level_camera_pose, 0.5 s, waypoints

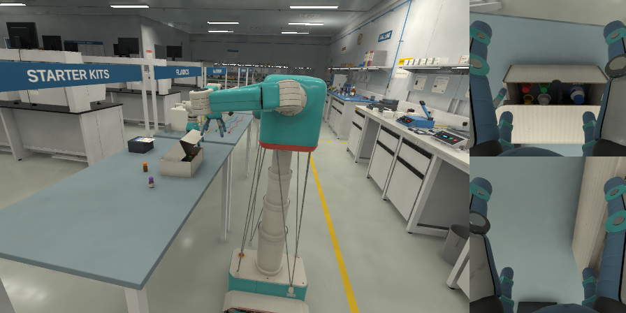R -240 445 1367, 0 100 -3, -78 -2 -62, 126, tips 0 -73 123, 73 0 123, 0 73 123, -72 0 123. L -97 327 1194, 0 100 0, 63 0 -78, 126, tips 0 73 123, 73 0 123, 0 -73 123, -73 0 123. Base. Camera 538, 2 36 93, 100 -4 0
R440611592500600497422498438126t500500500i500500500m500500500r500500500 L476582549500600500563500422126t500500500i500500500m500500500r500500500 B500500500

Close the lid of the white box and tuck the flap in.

R441612592500600499421499438118i494500502m500496501 L470580549501600499563498422126t500501500m500501500
